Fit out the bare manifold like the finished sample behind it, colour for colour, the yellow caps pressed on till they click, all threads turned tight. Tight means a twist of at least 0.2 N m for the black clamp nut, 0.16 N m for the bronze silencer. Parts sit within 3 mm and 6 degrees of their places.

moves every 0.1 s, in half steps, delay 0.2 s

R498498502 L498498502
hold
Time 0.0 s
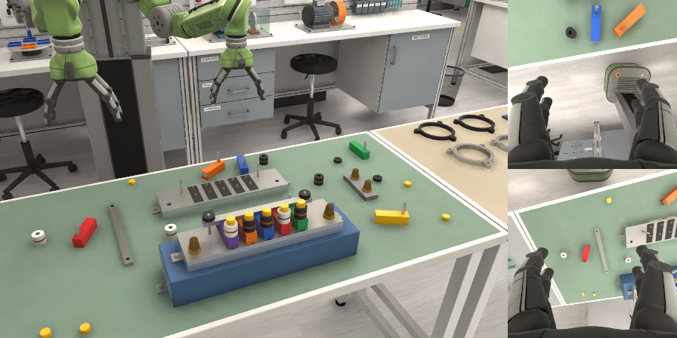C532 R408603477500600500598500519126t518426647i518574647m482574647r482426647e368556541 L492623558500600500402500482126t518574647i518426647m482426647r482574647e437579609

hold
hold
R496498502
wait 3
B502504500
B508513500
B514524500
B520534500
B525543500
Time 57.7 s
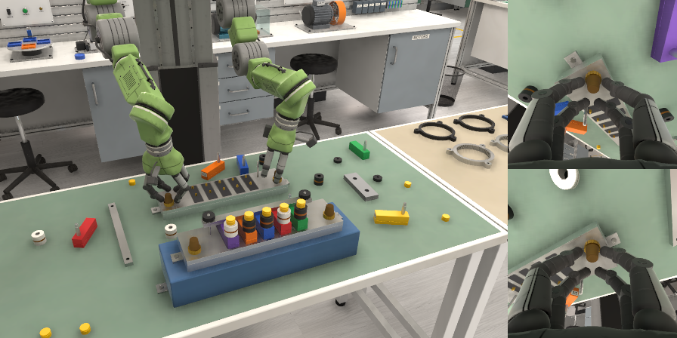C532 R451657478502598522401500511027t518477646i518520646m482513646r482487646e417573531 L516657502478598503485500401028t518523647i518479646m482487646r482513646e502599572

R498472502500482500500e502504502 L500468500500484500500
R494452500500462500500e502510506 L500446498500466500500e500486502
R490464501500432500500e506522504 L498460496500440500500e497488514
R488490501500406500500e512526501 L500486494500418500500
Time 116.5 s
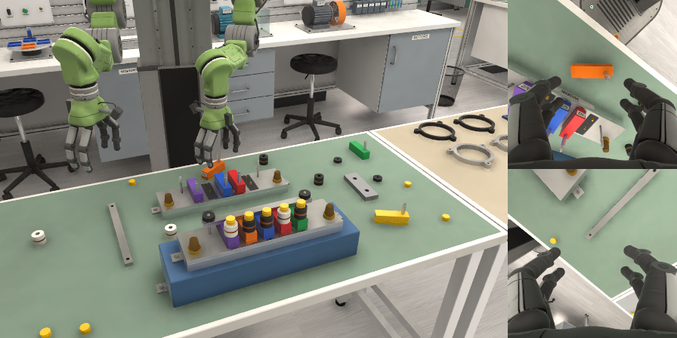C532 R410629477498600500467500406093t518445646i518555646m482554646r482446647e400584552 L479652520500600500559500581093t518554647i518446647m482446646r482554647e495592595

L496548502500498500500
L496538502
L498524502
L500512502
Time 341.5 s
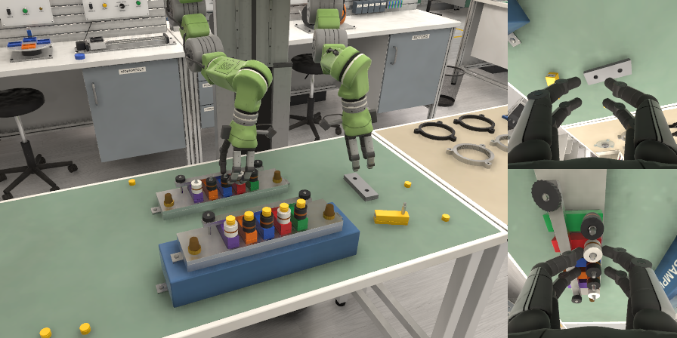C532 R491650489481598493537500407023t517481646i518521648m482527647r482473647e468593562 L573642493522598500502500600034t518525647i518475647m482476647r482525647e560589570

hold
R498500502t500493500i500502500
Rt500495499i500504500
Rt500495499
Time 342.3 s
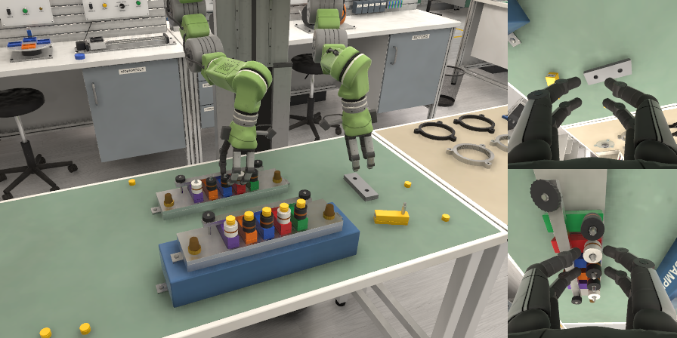C532 R491650489481598493537500407033t517475646i518524648m482527647r482473647e468593562 L573642493522598500502500600034t518525647i518475647m482476647r482525647e560589570

hold
hold
R500486502t500501500i500499499m500498500r500502500 L516502493500510500500t500499500i500502500m500501500r500498500
R496470502t500505499i500493498m500492498r500508498 L535506483500520500500t500495498i500507498m500507498r500493498
R480452499500506500500t500509498i500487496m500486496r500514496 L560510470500534498500t500498500i500502500m500502500r500498500
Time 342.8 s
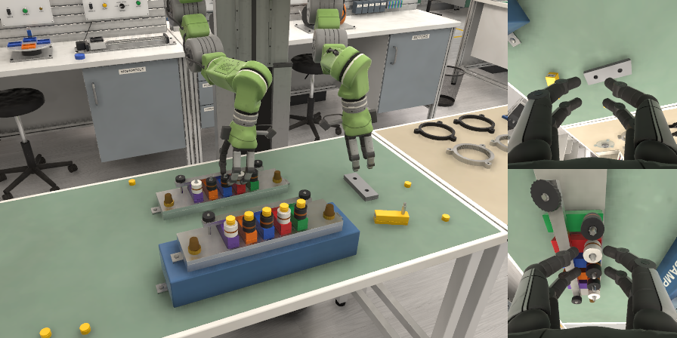C532 R491650489481598493537500407035t518473646i518524647m482527647r482473647e468593562 L573642493522598500502500600034t518525647i518475647m482476647r482525647e560589570

R460440495500514500500t500501500i500502500m500500501r500500501 L581514458500548498500t500497499i500503499m500504499r500496499
R433452491500522500500t500498501m500505501e492488499 L593516451498554498500t500494499i500508498m500508498r500492498e515510483
R413470488500528500500i500509502m500507502r500493502 L597518449498556498500t500499500i500501500m500501500r500499500
R403478487500530500500 L597516449500558498500t500501501i500498501m500497501r500503501
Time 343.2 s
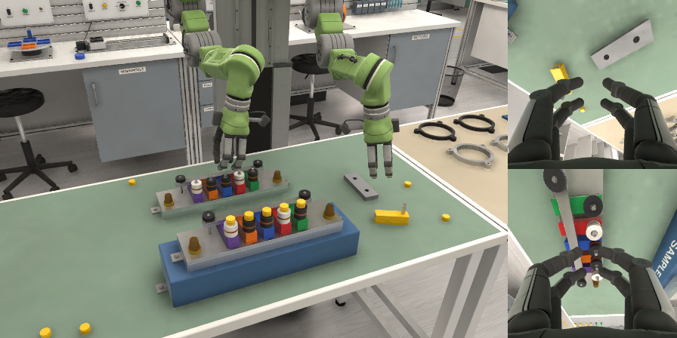C532 R485639488481598493530500405024t518478646i518518645m482519645r482481645e468589562 L588645485521598494531500595027t518522646i518479646m482479646r482521646e563591565

R401478485500530500500 L597514449498558496500r500505502
R403480487500532502500r500499500 L595518451496558496500t500502501
R405478487500532502500 L593518453496558498500
R405478489500530502500 L583514460496552498500
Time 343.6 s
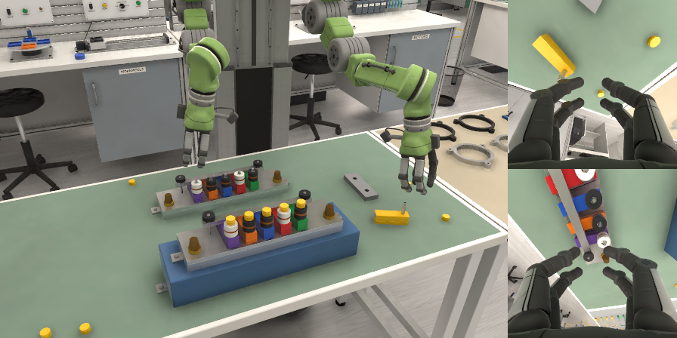C532 R467635485481598498511500401033t518475647i518524646m482524646r482476646e465587562 L606648474518597486564499577026t518521646i518480646m482479646r482521646e571591556

R407478489500528502500 L570514467496542496500
R419482490500526502500 L541516481498526498500
R433484493500522502500 L514516493
R454488495500514502500 L500512500
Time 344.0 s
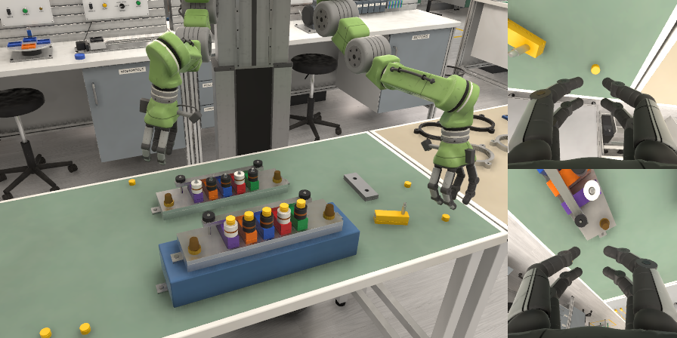C532 R446631483480598503488500401033t518475647i518524646m482524646r482475647e462584557 L625653465512597479588500547027t518522647i518479646m482478646r482522647e582588547

R472492498498508502500 L498504502
R486496501
R496498500500502500500
hold
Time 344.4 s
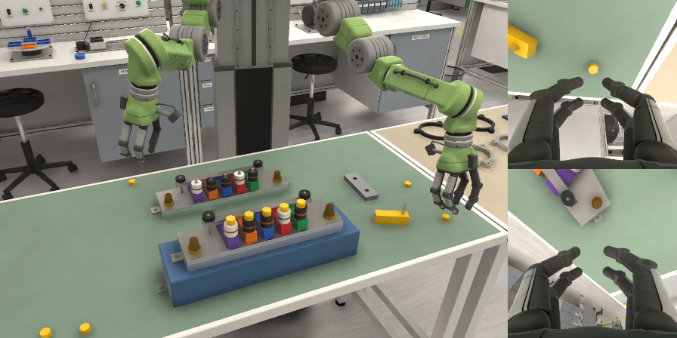C532 R435628481480598505476500403033t518475647i518524646m482524646r482475647e459583553 L626655464511597478590500544027t518522647i518479646m482478646r482522647e584588546

Re502508498 Le500508500
hold
hold
L500510502
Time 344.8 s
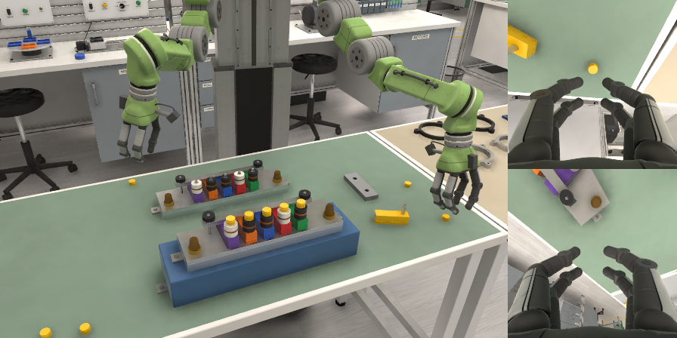C532 R435628481480598505475500403033t518475647i518524646m482524646r482475647e459583552 L627655464511597478590500544027t518522647i518479646m482478646r482522647e584589546

L500524502500502500500
L500534502
L500538502
L500532502
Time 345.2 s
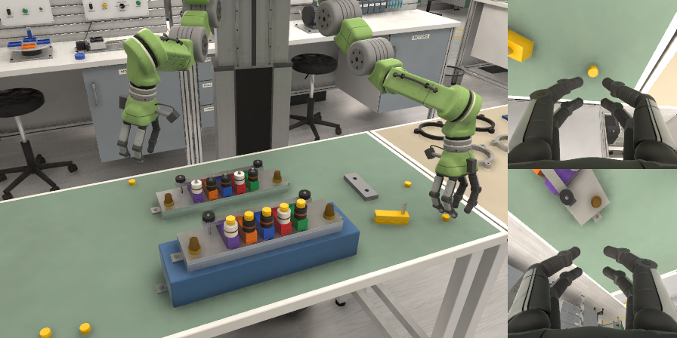C532 R435628481480598505475500403033t518475647i518524646m482524646r482475647e459583552 L626658464511597478590500543027t518522647i518479646m482478646r482522647e584590546

L500518502
L500506502
L498504504
L498500502
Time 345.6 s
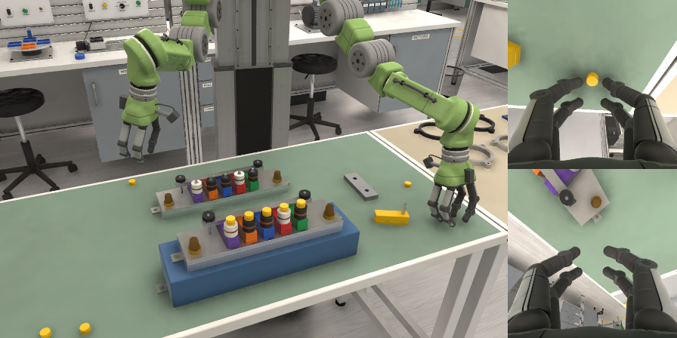C532 R435628481480598505475500403033t518475647i518524646m482524646r482475647e459583552 L627665463511597478590500543027t518522647i518479646m482478646r482522647e585590545

hold
hold
Lt500495500i500504500m500504500r500495500
hold
Lt500495500i500504500m500504500r500495500
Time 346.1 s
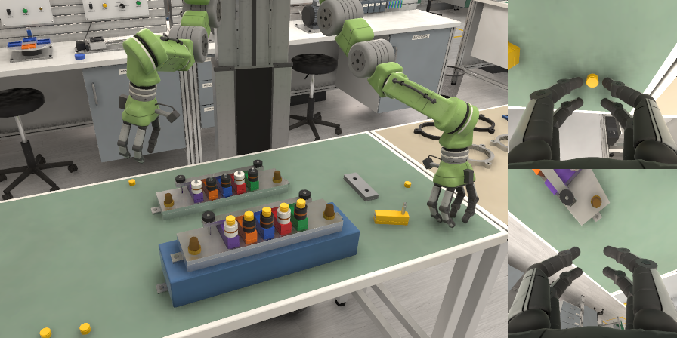C532 R435628481480598505475500403033t518475647i518524646m482524646r482475647e459583552 L627665464511597478590500543027t518522647i518479646m482478646r482522647e585590545

Lt500495500i500504500m500504500r500495500
Lt500495500i500504500m500504500r500495500
Lt500495500i500504500m500504500r500495500
Lt500500499i500499500m500504500r500494500
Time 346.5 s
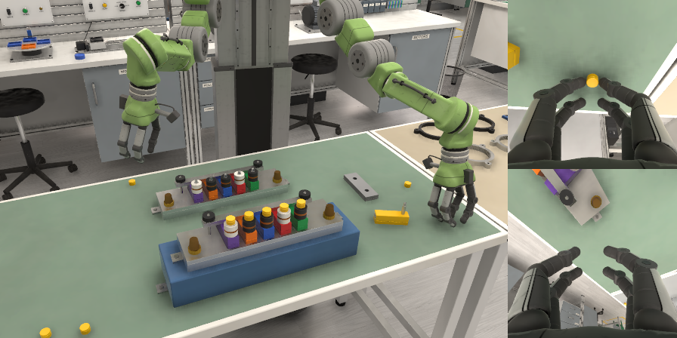C532 R435628481480598505475500403033t518475647i518524646m482524646r482475647e459583552 L627665464511597478590500543017t518516647i518483646m482483646r482516647e585590545

Lt500500499m500504500r500495500
Lm500504501r500494500
Lm500504500r500494500
Lm500505500
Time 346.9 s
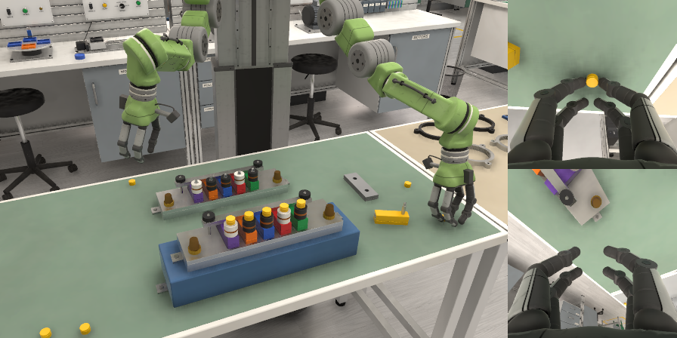C532 R435628481480598505475500403033t518475647i518524646m482524646r482475647e459583552 L627665464511597478590500543016t518515646i518483646m482487646r482510647e585590545

Lm500506499
Lm500505500
Lt500498499i500503499m500504498r500495497
Lt500492497i500511496m500511494r500487493
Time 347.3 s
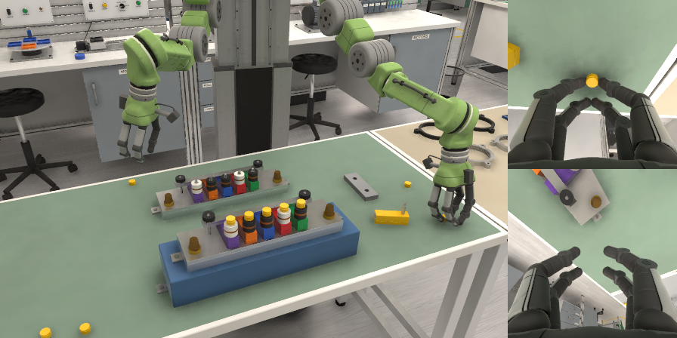C532 R435628481480598505475500403033t518475647i518524646m482524646r482475647e459583552 L627665464511597478590500543016t518515646i518483646m482492647r482506647e585590545

Lt500488495i500518493m500517490r500480489
L500490502t500487495i500519492m500519490r500480489
L500474502
L486454503498506500500i500517493m500518491
L462438507500520500500
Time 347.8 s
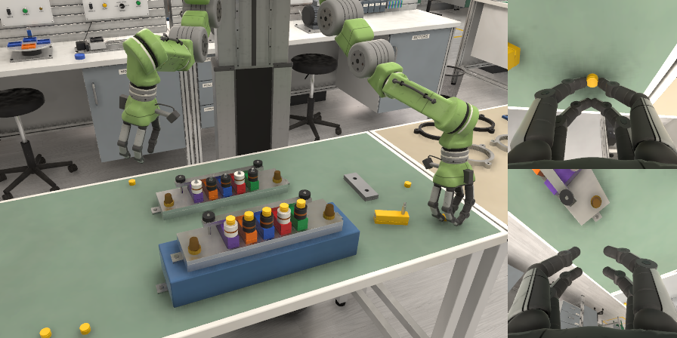C532 R435628481480598505475500403033t518475647i518524646m482524646r482475647e459583552 L627665464511597478590500543012t518514646i518485645m482493646r482504646e585590545

L433442513500536500500
L405462515500550500500
L389480518500558500500
L385486518502560500500
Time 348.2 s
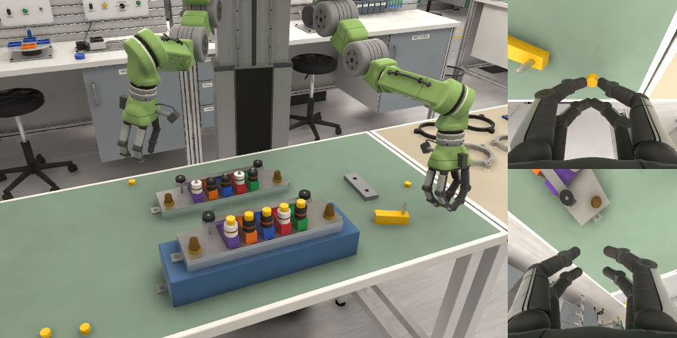C532 R435628481480598505475500403033t518475647i518524646m482524646r482475647e459583552 L619654465508597476596500529012t518513646i518485646m482493646r482504646e580591549

L383488519502562502500
L385486520500562502500
L385486522500562502500
R500498504 L385486522500562502500
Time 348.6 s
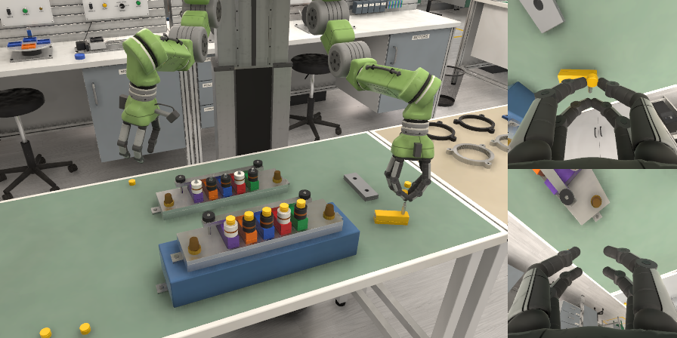C532 R435628481480598505475500403033t518475647i518524646m482524646r482475647e459583552 L594650469497597475599499486012t518513646i518485646m482493646r482504646e571595557

L385486522500562502500
L385486522502562502500
L385484524502562500500
L385484524500560500500
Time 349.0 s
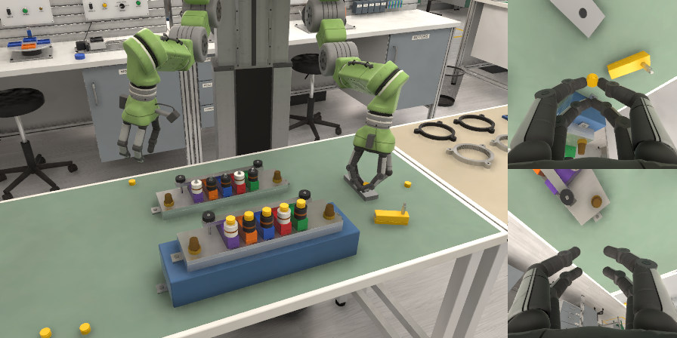C532 R435628481480598505475500403033t518475647i518524646m482524646r482475647e459583552 L572647473488597478586499448012t518513646i518485646m482493646r482504646e565596562

L388486526500562502500
L388486526502562502500
L390484526502562502500
L392484526500562502500
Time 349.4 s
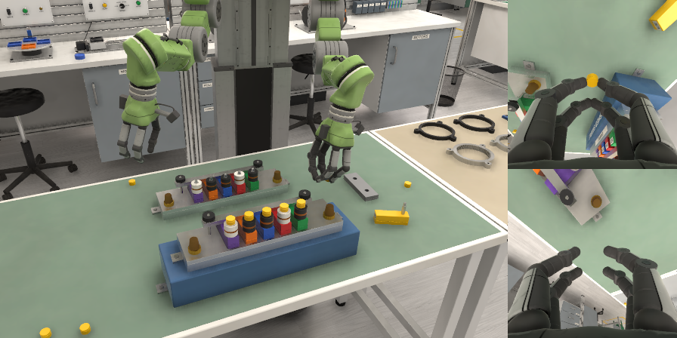C532 R435628481480598505475500403033t518475647i518524646m482524646r482475647e459583552 L548644478480597486554499416012t518513646i518485646m482493646r482504646e559596563

L392486526500560502500
L394486526500560502500
L396484528500560502500
L396484528500560500500
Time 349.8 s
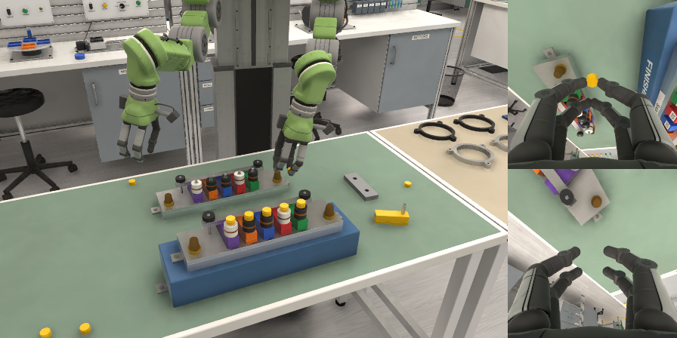C532 R435628481480598505475500403033t518475647i518524646m482524646r482475647e459583552 L520641484476597498505500400012t518513646i518485646m482493646r482504646e552593560

L404488525500554500500
L421498522502546502500
L447506516500532502500
L478514508
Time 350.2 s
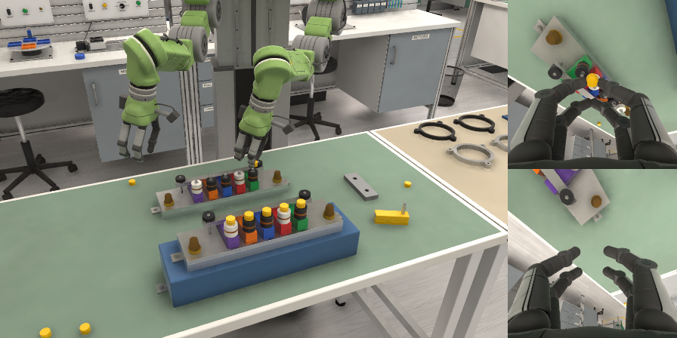C532 R435628481480598505475500403033t518475647i518524646m482524646r482475647e459583552 L498638490478597509462500408012t518513646i518485646m482493646r482504646e543590554

L498514502500502502500
L504508502
hold
hold
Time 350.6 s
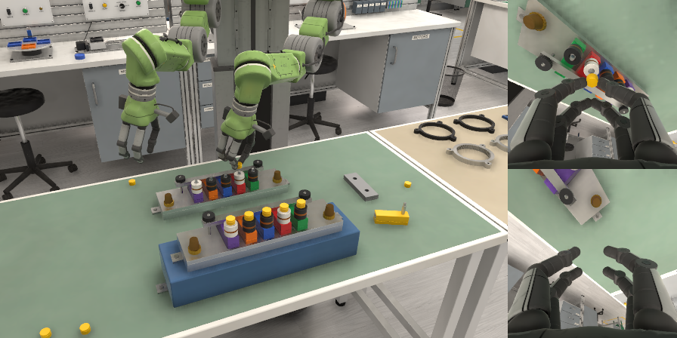C532 R435628481480598505475500403033t518475647i518524646m482524646r482475647e459583552 L491641492479597513448500414012t518513646i518485646m482493646r482504646e539589552

hold
hold
hold
hold
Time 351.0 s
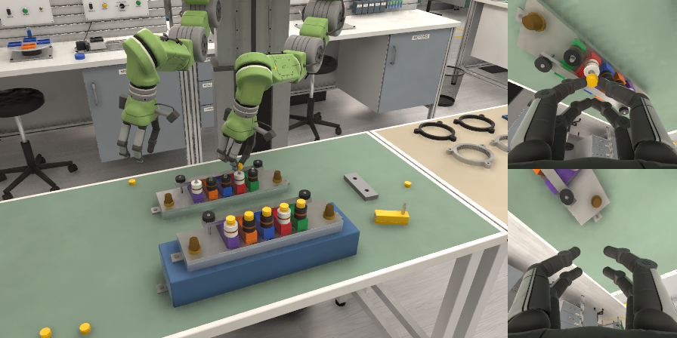C532 R435628481480598505475500403033t518475647i518524646m482524646r482475647e459583552 L491641492479597513449500414012t518513646i518485646m482493646r482504646e539589552

hold
R502498502
L504500502
hold
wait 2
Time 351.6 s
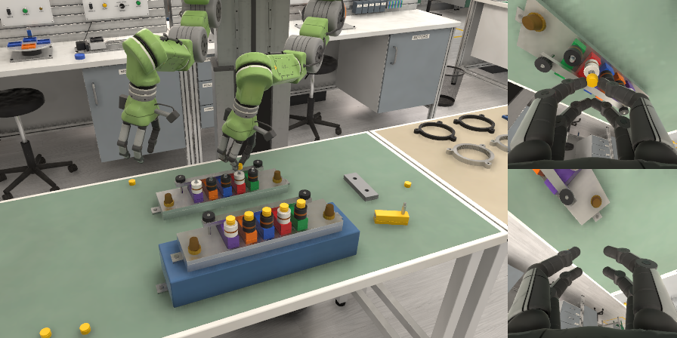C532 R435628481480598505475500403033t518475647i518524646m482524646r482475647e459583552 L491641492479597513449500414012t518513646i518485646m482493646r482504646e540590552

L502498504
L504500504
L504504504500502498500
L502506504
L500506502
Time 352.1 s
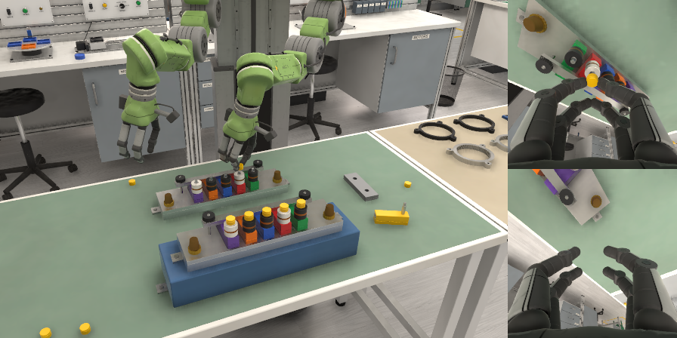C532 R435628481480598505475500403033t518475647i518524646m482524646r482475647e459583552 L491642492479597513449500414012t518513646i518485646m482493646r482504646e540590553

L500508502
L502510502
L502510504
L502508504
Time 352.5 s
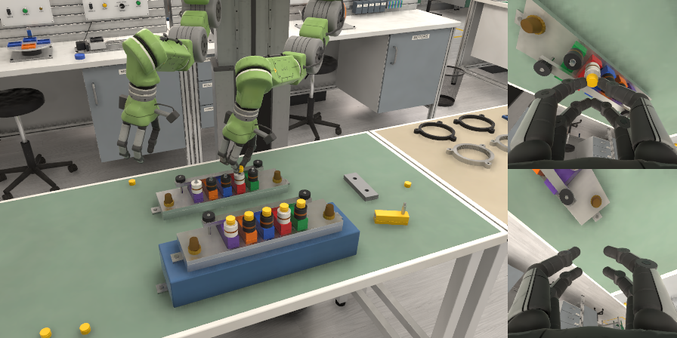C532 R435628481480598505475500403033t518475647i518524646m482524646r482475647e459583552 L492644492480597513448501415012t518513646i518485645m482493646r482504646e539590552

Le502510502
hold
hold
hold
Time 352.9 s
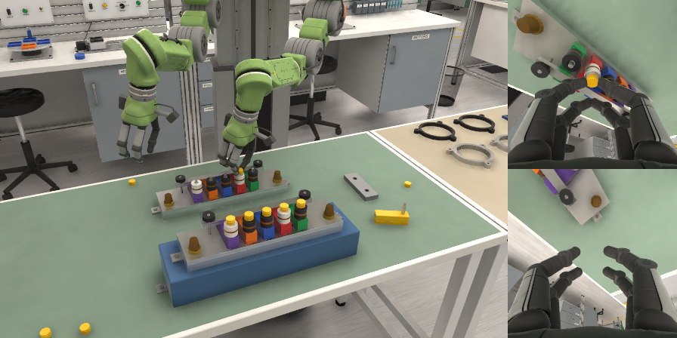C532 R435628481480598505475500403033t518475647i518524646m482524646r482475647e459583552 L491645492479597513448500415012t518514646i518485645m482493646r482504646e540591553

Rt500501500i500499500m500499500r500501500 Lt500493497i500509497m500509496r500490495
Rt500505499i500494499m500494499r500507499 Lt500499500i500501500m500501500r500499500
Rt500502500i500498500m500498500r500502500 Lt500501500i500499500m500499500r500501500
Rt500503499i500496499m500496499r500504499 Lt500501500i500499500m500499500r500502500
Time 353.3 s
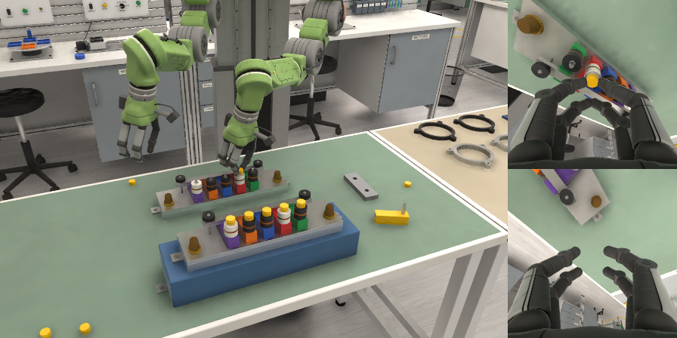C532 R435628481480598505475500403033t518475647i518524646m482524646r482475647e459583552 L491645492480597513448500415012t518514646i518485645m482493646r482504646e540591553

Rt500506498i500491497m500491497r500509497 Lt500502499i500498499m500498499r500502499
Rt500500501i500501501m500501501r500499501 Lt500502500i500497500m500498500r500502500
Rt500498501r500497501 Lt500507500i500493500m500489500r500511500
Li500494501r500514501
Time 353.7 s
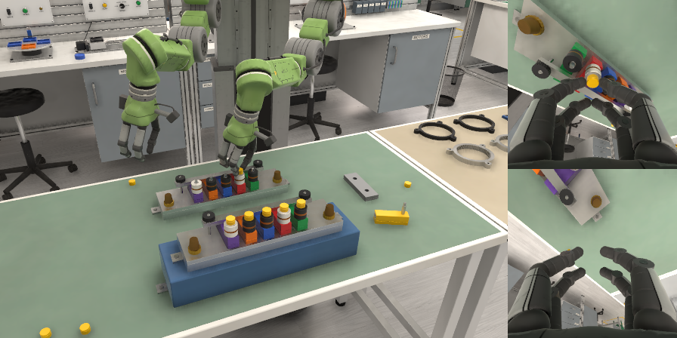C532 R435628481480598505475500403024t518480645i518519645m482519645r482481645e459583552 L492645492480597513448500415017t518516646i518484646m482491646r482506646e540591553

Lt500503500i500497501m500491500r500512500
Rm500501500 Lt500499500i500500501
R497504508500504500500 L502490502r500503500
R489512515500514502500 L502476502
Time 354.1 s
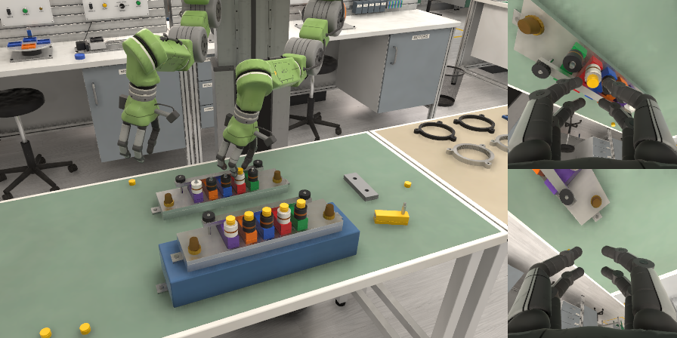C532 R435628481480598505475500403028t518478646i518522647m482522647r482478646e459583552 L492645492480597513448501415029t518523646i518478646m482481646r482518647e540591553

R476526530500528502500 L510456503500496500500i500501500
R461542545500546502500 L526436504498492500500
R454554558500558502500e494522523 L552438504500486500500
R450560562500562504500 L581462506500480500500
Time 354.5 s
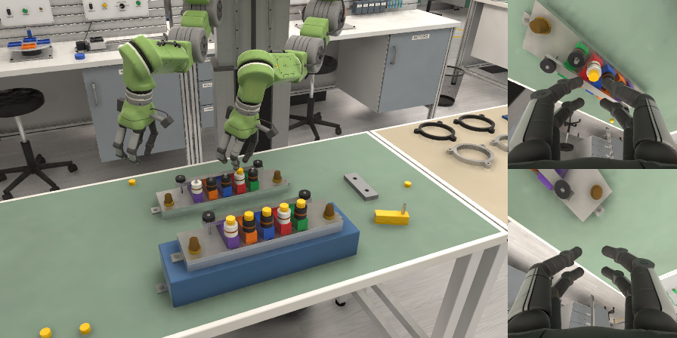C532 R431633485481598509460500408028t518478646i518522647m482522647r482478646e459584554 L493638492479597512450500413026t518521646i518479647m482480646r482521647e540590553

R453560566502562504500 L601484507500476500500
R459558571502558504500 L607492508502472500500e544512531
R471548570502548504500 L607492506502472500500
R485538567502536502500 L607492506500474500500
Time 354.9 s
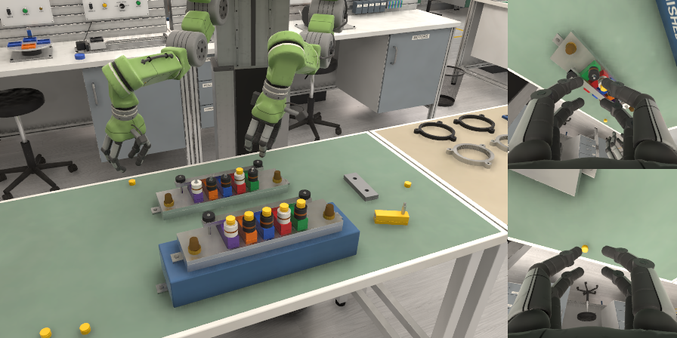C532 R420646499486597518423501436028t518478646i518522647m482522647r482478646e457588559 L511631493477597508464499407026t518521646i518479647m482480646r482521647e548588558

R494528551500522502500 L607490506500474500500
R500522526500510502500 L605492508502472498500
R501514508 L599492507502474498500
R502506502500500500500 L585494504500478500500
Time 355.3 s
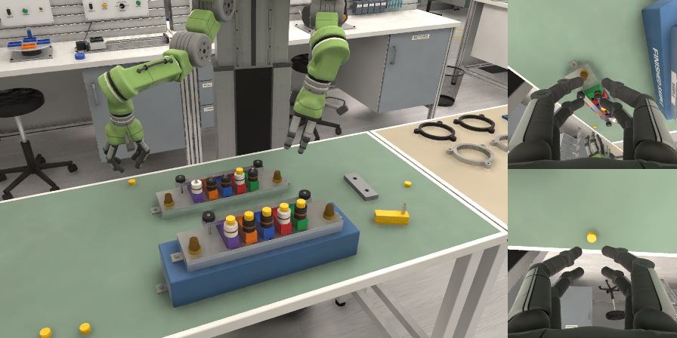C532 R417654511489597522410500456028t518478646i518522647m482522647r482478646e459590566 L534629494475597503484499401026t518521646i518479647m482480646r482521647e556590565

R502502500 L564494503500484498500
L542496505500490498500
R500500502 L522496504500494498500
hold
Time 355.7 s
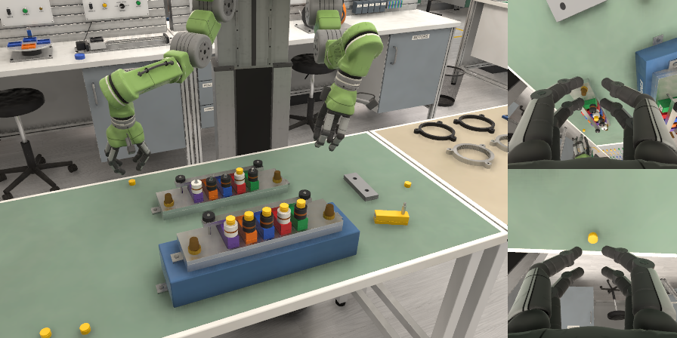C532 R417656512489597522410500457028t518478646i518522647m482522647r482478646e459591566 L550628494475597500499500400026t518521646i518479647m482480646r482521647e561589568

L502500502
hold
hold
hold
hold
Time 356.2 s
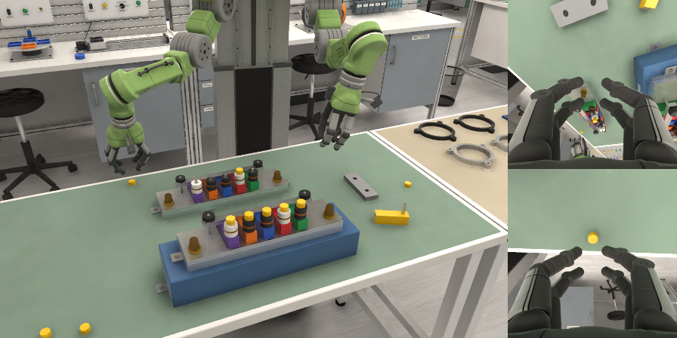C532 R417656512489597522410500457028t518478646i518522647m482522647r482478646e459591566 L552628495476597499501500400026t518521646i518479647m482480646r482521647e562589569

L498500502
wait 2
L500498502
hold
R500500502
R498510502
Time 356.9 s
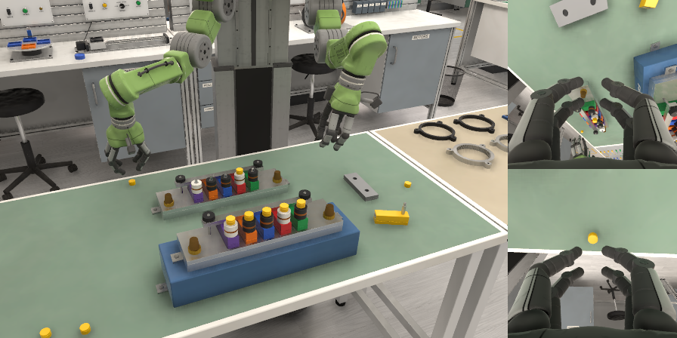C532 R417656512489597522410500457028t518478646i518522647m482522647r482478646e459591566 L552628494476597499501500400026t518521646i518479647m482480646r482521647e562589569

R498520502
R498532502
R500538500
R500530502
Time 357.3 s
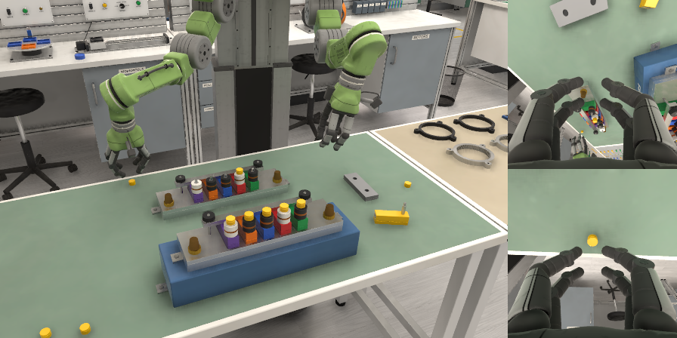C532 R417659512489597522410500457028t518478646i518522647m482522647r482478646e459592566 L552628495476597499501500400026t518521646i518479647m482480646r482521647e562589569

R500516502
R500508502
R500504502
hold
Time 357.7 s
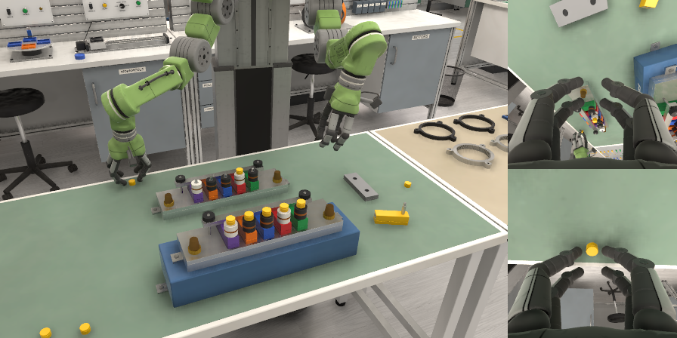C532 R417665512489597523410500457028t518478646i518522647m482522647r482478646e459594565 L552628494476597499501500400026t518521646i518479647m482480646r482521647e562589569

hold
Rt500502500i500498500m500497500r500502500
Rt500505500i500495500m500495500r500505500
Rm500495500
Rt500505500m500495500r500505500
Rt500505500i500496500m500495500r500505500
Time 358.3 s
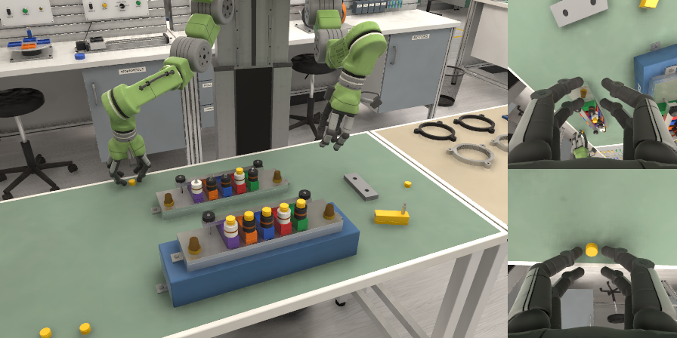C532 R416665512489597522410500457027t518479646i518521646m482521647r482479646e459594566 L552628495476597499501500400026t518521646i518479647m482480646r482521647e562589568

Ri500496500m500495500r500505500
Rt500505500i500496500m500495500r500505500
Rt500499500i500501500m500495500r500505500
Rt500499500i500501500m500495500r500505500
